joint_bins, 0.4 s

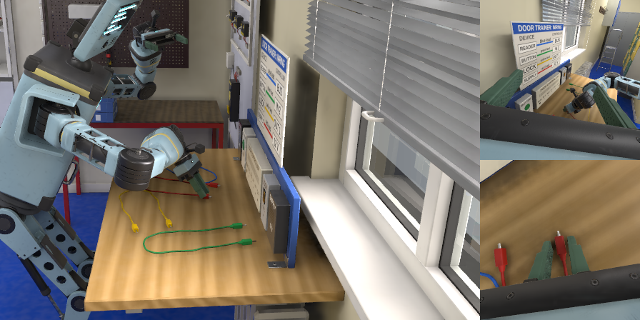R joints 100 45 -86 123 -138 96 97, 511 -215 21, 53 -22 -82, -35 -94 2, 24. L joints 93 50 -14 132 -88 60 12, 402 139 444, 48 -87 -7, -87 -47 -15, 110. Torso joints 415. Base. Camera 422 -1914 764, 11 93 -35, 99 -11 4

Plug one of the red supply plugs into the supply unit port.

128 128 128 127 127 128 128 1 128 128 128 128 128 128 128 255 128 128 128 128
